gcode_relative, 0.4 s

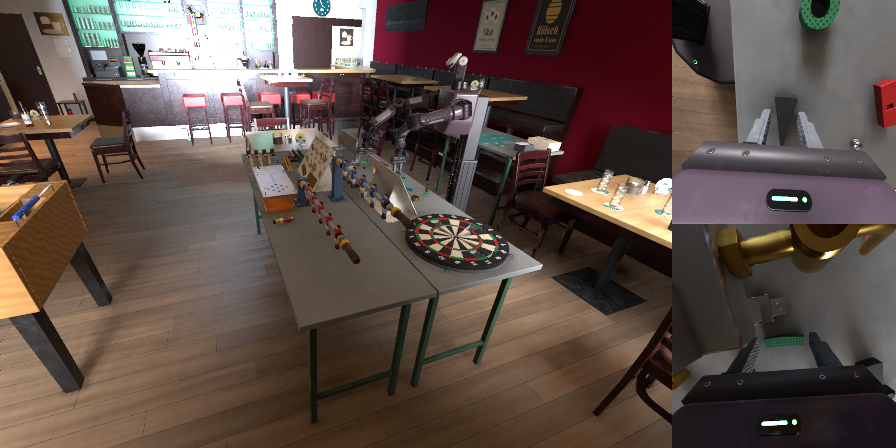R 610 -266 26, 4 -19 -98, -98 -22 0, 71. L 380 -21 27, 0 0 -100, 93 37 0, 38. Base. Camera 901 2243 852, -3 -87 -50, -100 2 2

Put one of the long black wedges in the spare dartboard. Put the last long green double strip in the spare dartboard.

T1 G91 G1 X-0.4 Y0.2 Z-0.4 A0.1 B0.1 C0.0 S31.2
T2 G91 G1 X0.1 Y0.3 Z0.1 A0.0 B0.0 C0.0 S3.0
